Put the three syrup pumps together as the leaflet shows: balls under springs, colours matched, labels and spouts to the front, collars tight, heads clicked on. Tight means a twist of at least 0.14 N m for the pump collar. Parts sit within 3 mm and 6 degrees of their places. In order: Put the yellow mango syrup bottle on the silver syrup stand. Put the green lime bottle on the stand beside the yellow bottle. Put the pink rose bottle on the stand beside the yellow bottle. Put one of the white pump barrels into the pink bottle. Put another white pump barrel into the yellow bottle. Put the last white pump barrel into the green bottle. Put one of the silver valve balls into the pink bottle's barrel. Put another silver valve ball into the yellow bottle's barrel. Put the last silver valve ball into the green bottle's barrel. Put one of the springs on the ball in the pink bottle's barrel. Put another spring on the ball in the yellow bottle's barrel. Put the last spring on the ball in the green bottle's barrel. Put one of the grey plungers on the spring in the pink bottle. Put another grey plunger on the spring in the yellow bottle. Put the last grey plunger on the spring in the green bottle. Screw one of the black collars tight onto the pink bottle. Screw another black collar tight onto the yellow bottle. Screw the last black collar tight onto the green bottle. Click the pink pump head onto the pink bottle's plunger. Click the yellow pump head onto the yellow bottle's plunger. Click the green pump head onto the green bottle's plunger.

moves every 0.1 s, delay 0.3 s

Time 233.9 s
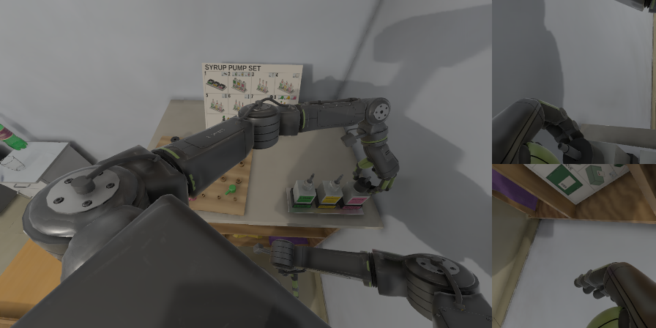C554 R549681263523575438559540570096t515488623i521606624m504606625r487607622l472604602e584595253 L591619321500600500437500577037t515480624i524427625m506430625r490457556l478458551e506568328 E537553

L499499498499462500500
L499500497499462501500e492510501
L500499499500461501500e497521495
L500500500500457501500
L500499499500455501500m500498500r500501502l500501501
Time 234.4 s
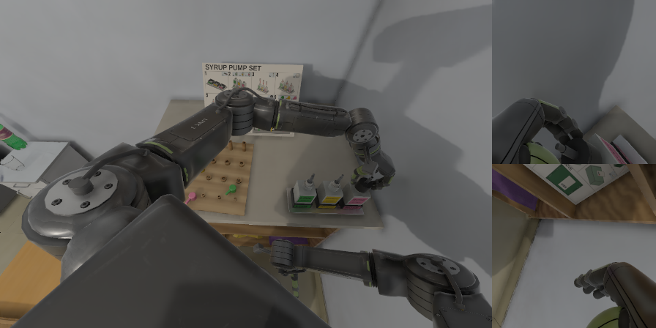C554 R549681263523575438559540570096t515488623i521606624m504606625r487607622l472604602e584595253 L591619321500600500401500515041t515482624i524424625m506427625r490457556l478458551e493566337 E537553

L500499499500459500500r500501504l500502504
L500499499500466500500r500502507l501503504
L499499499501480501500m500499500l501501505
L499500500501493501500
L499500500r500500502l501501503
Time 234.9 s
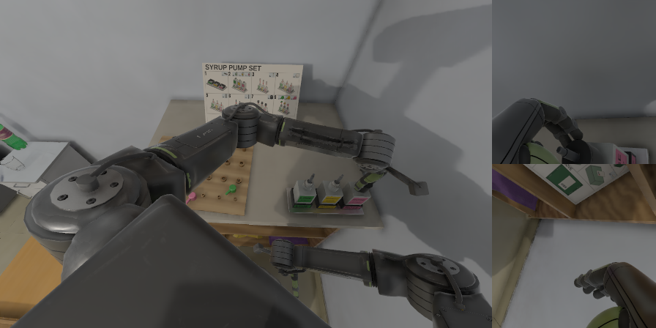C554 R549681263523575438559540570096t515488623i521606624m504606625r487607622l472604602e584595253 L591619321501600499418500443042t515482624i524424625m506426625r490459558l478460553e496573334 E537553

Lr500500502l500500502
Lt500495500i500505500m500504500r500500503l500500503
L499500499500501501500
L499500498500503501500t500495500i500505500m500504500
L500500499500508500500t500501500i500505500m500504500
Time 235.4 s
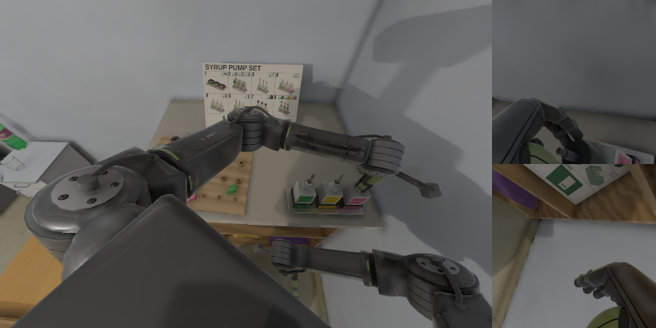C554 R549681263523575438559540570096t515488623i521606624m504606625r487607622l472604602e584595253 L591619321500600500425500434042t515482624i524425625m507425625r490460564l479461558e499574331 E537553

L500500499500513499500i499500500m500504500
L499499499500522499500m500504500
L499499499500531500500m500504501
L499498499500535500500t500496500i500503500m500501500
L499498499499536499500t500489498i500507499m500502499r500500498l500500498
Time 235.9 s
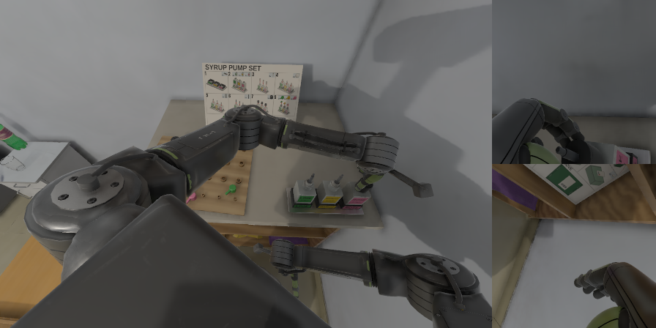C554 R549681263523575438559540570096t515488623i521606624m504606625r487607622l472604602e584595253 L591619321500600500416500446035t515480624i524429626m506431625r490460566l479461560e497574332 E537553

L499498499499536499500t501483496i500510498m500505497r500500497l501500497
L499499499500536499500t501484496i499511497
L500498499500536499500t502485496i499513497m500506498r500500497l501499497
L500498499500536499500t502485497r500500497
L500498499500536499500l500500498
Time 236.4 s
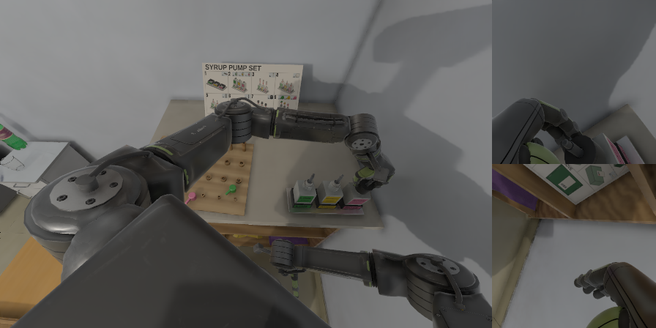C554 R549681263523575438559540570096t515488623i521606624m504606625r487607622l472604602e584595253 L591619321499600500400499509028t515475624i524429626m506435624r490460564l479461558e492572336 E537553

L500499498500535499500m499504499r500500497l500500498
L500499498500529499500t502487497i498511498m499502500l500500498
L499499498501524499500t500490498i498510498m499500500r500499497l500499498
L499499499501524500500t499488497i499511497l500499498
L499499499500524500500t498486497i499513497m501501500r500499498l500499498e529483480
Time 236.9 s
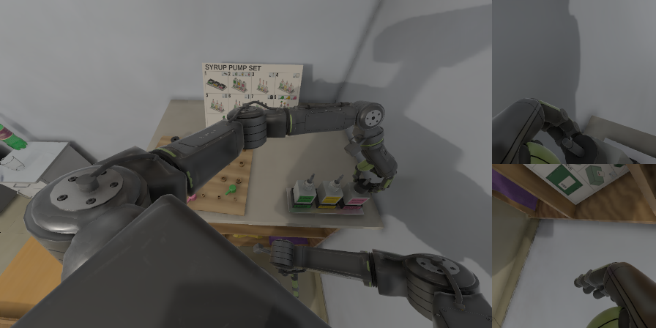C554 R549681263523575438559540570096t515488623i521606624m504606625r487607622l472604602e584595253 L591619321500600499426500568027t516476624i524429626m506437624r490460560l479460554e500572331 E537553

L499499499500515500500t497484496i499514497m501502499r500499498
Ll500499499
Lr499499499
Lt496485496r499498499
L498499499500500500500
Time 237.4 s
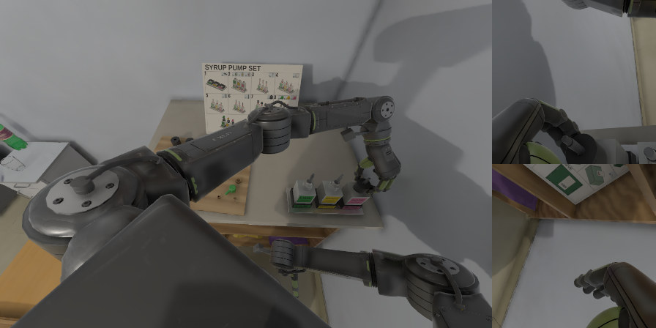C554 R549681263523575438559540570096t515488623i521606624m504606625r487607622l472604602e584595253 L591619321500600499454500589028t518476624i523428626m506437624r490459557l478459552e512567324 E537553

hold
Lt495485496
hold
hold
hold
L498499499500501500500
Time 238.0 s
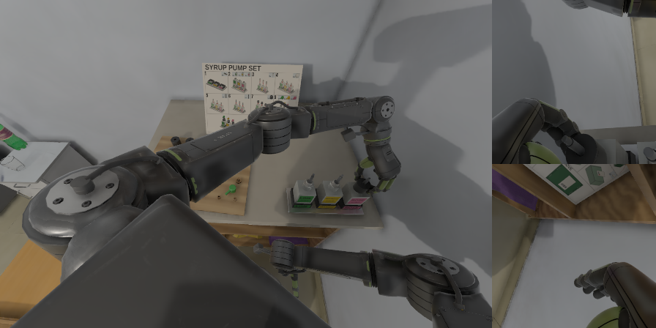C554 R549681263523575438559540570096t515488623i521606624m504606625r487607622l472604602e584595253 L591619321500600500453500588028t518476624i523429626m506437624r490457556l478458551e512567324 E537553

L498499499500506500500t504482495i499517495m500503499
L498499499501511499500t504480494m500504499
L499499499501513499500t504478494i498520495m500506499
L498499499501513500500t503478493i498520494
L496499498500509500500m500502499
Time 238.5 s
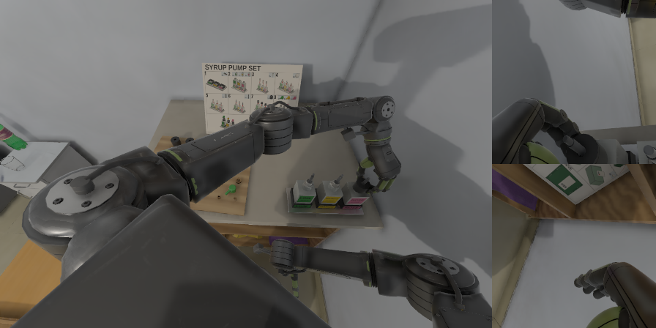C554 R549681263523575438559540570096t515488623i521606624m504606625r487607622l472604602e584595253 L591619321500600499455500589024t512473623i523430626m506439623r490457556l478458551e513566322 E537553

L496499498500504500500i498522493
hold
Lm500500501
Li498521494
hold
